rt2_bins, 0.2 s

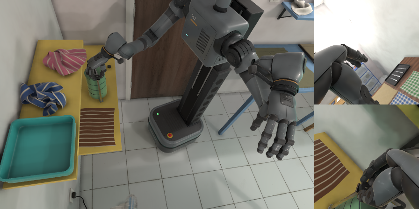R 641 -91 236, 5 0 -100, 100 -6 5, 16, tips 17 29 124, 25 60 125, 6 63 124, -14 43 56. L 358 579 579, 36 35 -86, -61 -61 -50, 96, tips 17 13 122, 29 -106 123, 6 -107 125, -18 -107 121. Base. Camera 768 619 1026, -36 -45 -82, -88 45 14

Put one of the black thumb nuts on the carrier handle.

0 128 128 127 128 128 128 251 129 127 128 128 128 128 128 128 128 128 128 128 128 128 128 128 128 128 0 128 128 128 128 128 128 128 128 128 128 128 128 128 128 128
